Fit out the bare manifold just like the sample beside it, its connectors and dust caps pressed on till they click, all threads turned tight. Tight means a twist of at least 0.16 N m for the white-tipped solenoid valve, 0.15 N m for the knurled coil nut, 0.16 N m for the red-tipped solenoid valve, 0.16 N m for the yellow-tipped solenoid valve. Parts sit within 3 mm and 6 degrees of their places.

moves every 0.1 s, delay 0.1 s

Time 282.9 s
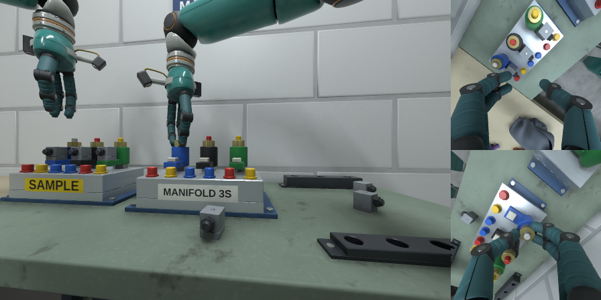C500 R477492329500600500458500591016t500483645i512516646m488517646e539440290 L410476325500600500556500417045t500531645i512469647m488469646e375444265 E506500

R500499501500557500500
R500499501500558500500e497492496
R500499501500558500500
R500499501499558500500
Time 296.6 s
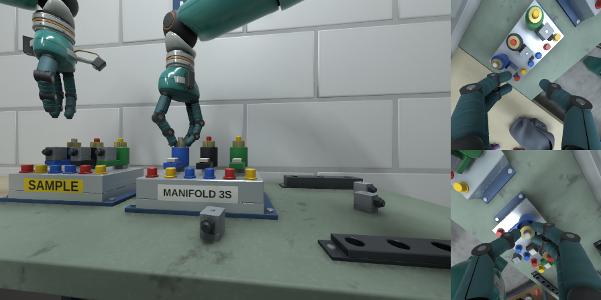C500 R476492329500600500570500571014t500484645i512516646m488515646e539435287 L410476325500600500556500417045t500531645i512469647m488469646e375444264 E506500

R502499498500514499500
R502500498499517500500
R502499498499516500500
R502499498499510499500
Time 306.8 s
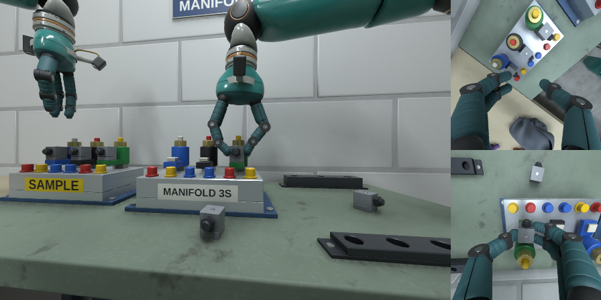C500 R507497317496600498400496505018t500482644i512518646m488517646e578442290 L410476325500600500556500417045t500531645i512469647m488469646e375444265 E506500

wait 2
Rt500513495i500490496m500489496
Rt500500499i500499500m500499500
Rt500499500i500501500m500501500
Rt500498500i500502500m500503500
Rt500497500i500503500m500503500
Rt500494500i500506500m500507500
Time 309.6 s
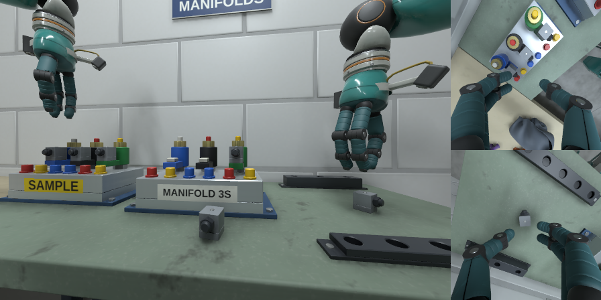C500 R562505311500600500411500455036t500473646i512526646m488526647e620449265 L410476325500600500556500417045t500531645i512469647m488469646e375444265 E506500

R501516500
hold
R500501500
hold
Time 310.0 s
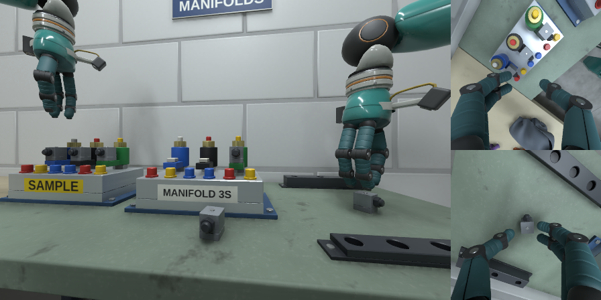C500 R563510311500600500411500455036t500473646i512526646m488526647e621451265 L410476325500600500556500417045t500531645i512469647m488469646e375444265 E506500

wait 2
R499507500500499500500
R498515500t500504500i500496500m500496500
R499518500t500505500i500495500m500495500
R500516500t500505500m500495500
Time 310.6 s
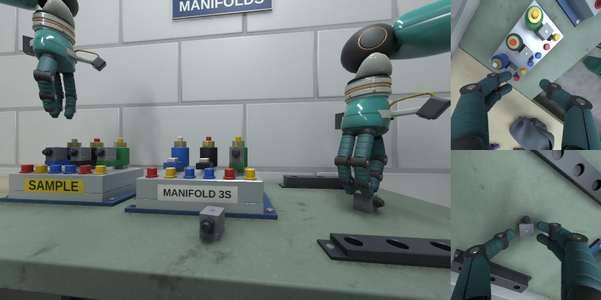C500 R562514311500600500411500454033t500474646i512524646m488524647e621452265 L410476325500600500556500417045t500531645i512469647m488469646e375444265 E506500

R500510499t500505500i500495500m500495500
Rt500505500i500495500m500495500
Rt500505500i500495500m500495500
Rt500501500i500499500m500499500
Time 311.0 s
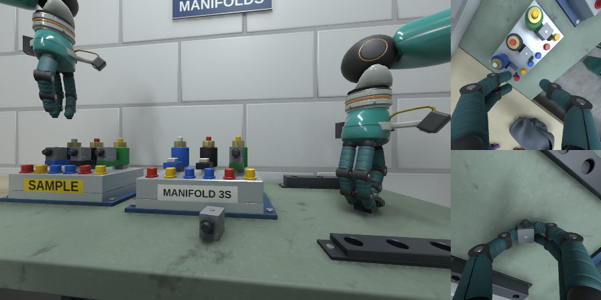C500 R562518311500600500411500454022t500480646i512519647m488519647e621454266 L410476325500600500556500417045t500531645i512469647m488469646e375444265 E506500

Rt500505498i500497499m500496499
Rt500510496i500493497m500493497
Rt500514494i500490496m500490496
R500499500t500513495
R500494500i500490497m500490497
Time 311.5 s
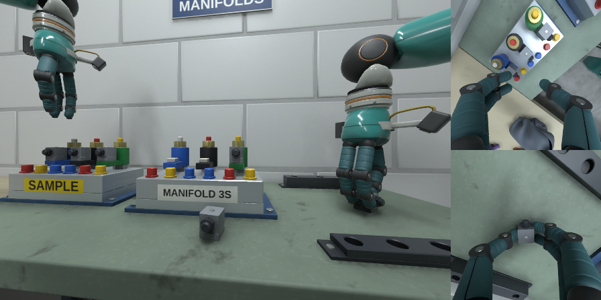C500 R562518311500600500411500454020t500481645i512518646m488518646e621454266 L410476325500600500556500417045t500531645i512469647m488469646e375444265 E506500

R500489500
R500488500
R500489500
R500492500
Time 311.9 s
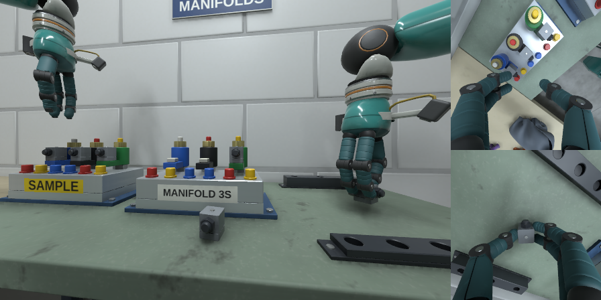C500 R562514311500600500411500454020t500481645i512518646m488518647e621453265 L410476325500600500556500417045t500531645i512469647m488469646e375444265 E506500

hold
hold
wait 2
R499492500t500516494i500488496m500487496
R495483501t500524489i500481493m500481492
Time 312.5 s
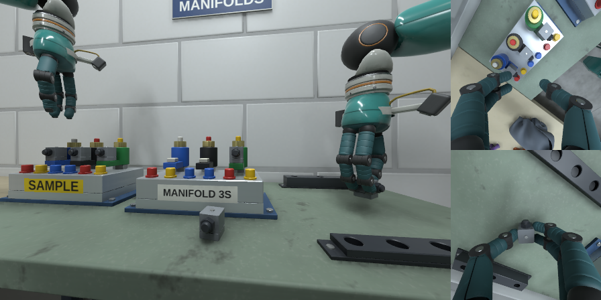C500 R562512311500600500411500454020t500481645i512518646m488518647e621452265 L410476325500600500556500417045t500531645i512469647m488469646e375444265 E506500

R482474502500504500500t500526487i500479492m500479491
R468469503500508500500t500526487e479485518
R455472504500511500500m500479491e470482524
R446478505499513500500i500479491e461483529
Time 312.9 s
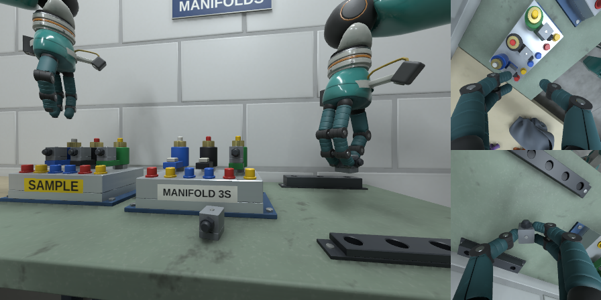C500 R552500313500600501408500461018t500482645i512518646m488518646e615448270 L410476325500600500556500417045t500531645i512469647m488469646e375444265 E506500

R442480505499514500500
R441480505500514500500
R442481505500514500500t500523489i500481492m500481492
R442481505500514500500t500518492i500485494m500485494e447485518
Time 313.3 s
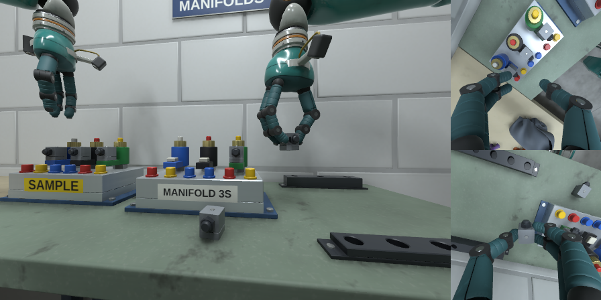C500 R524490315501600500401501484018t500482645i512518646m488518646e590440285 L410476325500600500556500417045t500531645i512469647m488469646e375444265 E506500

R442481506500514500500e445484513
R443481505500514501500e445486509
R449486504501512501500t500520492i500484494m500484494
R458494504501510500500t500521491i500483494m500483494
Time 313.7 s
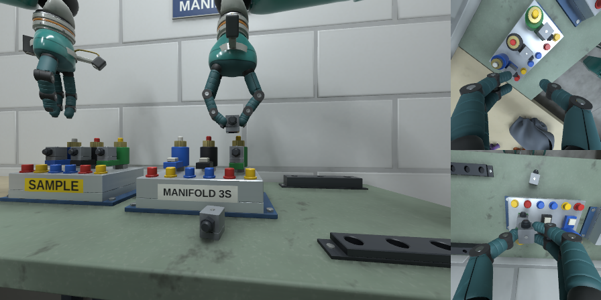C500 R502483317501600499400501503019t500482645i512518646m488518646e572435288 L410476325500600500556500417045t500531645i512469647m488469646e375444265 E506500

R473512503500506500500t500523489i500481492m500481492
R487527502500503501500
R496529501t500525488i500480492m500480492
R500521500e503507503
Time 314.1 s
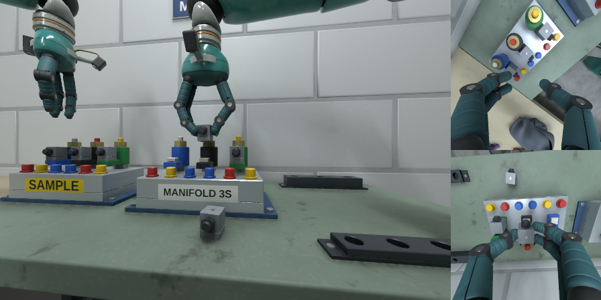C500 R491491318500600500401500511018t500482645i512518646m488518646e560438291 L410476325500600500556500417045t500531645i512469647m488469646e375444265 E506500

R501511500
Rt500519492i500484494m500484494
R500501500t500518492i500485494m500485494
hold
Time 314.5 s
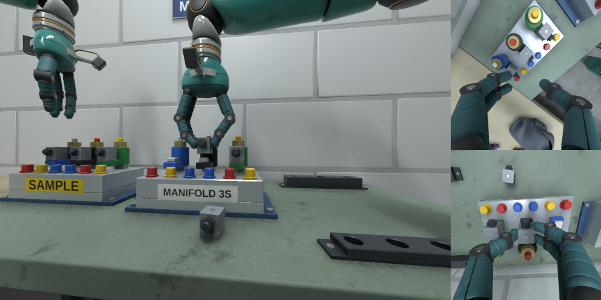C500 R492494318500600500401500511019t500482645i512518646m488518646e561439291 L410476325500600500556500417045t500531645i512469647m488469646e375444265 E506500

R500500500
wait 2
R500504501500499501500
R500508501500497502500
R500510501
R500510500
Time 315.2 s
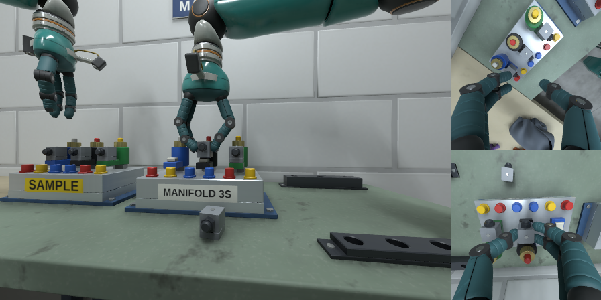C500 R491496319498600500400498508019t500482645i512518646m488518646e561440292 L410476325500600500556500417045t500531645i512469647m488469646e375444265 E506500

R500512500t500520492i500484494m500484494
R500512500
R500515500t500522490i500482493m500482493
R500517501t500525488i500481493m500480492
